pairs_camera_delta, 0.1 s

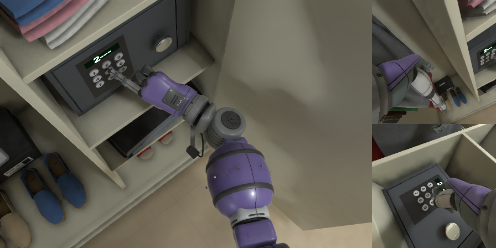R -104 -101 850, -54 -50 67, -65 -25 -71, 0, tips 33 78 95, 28 106 124, 5 40 64, -10 37 59. L -310 39 571, 0 29 96, 61 76 -23, 96, tips 15 12 123, 21 -106 124, 4 -106 125, -13 -107 122. Camera 1620, 0 -29 -96

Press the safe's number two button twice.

R: position x=+6 y=+6 z=-2 rotation rx=+0.0 ry=+0.0 rz=+0.1 thumb thumb_x=+1 thumb_y=+0 thumb_z=+0 index index_x=+0 index_y=+4 index_z=-2 middle middle_x=+0 middle_y=+0 middle_z=+0 ring ring_x=+0 ring_y=+0 ring_z=+0 | L: position x=+0 y=+0 z=+0
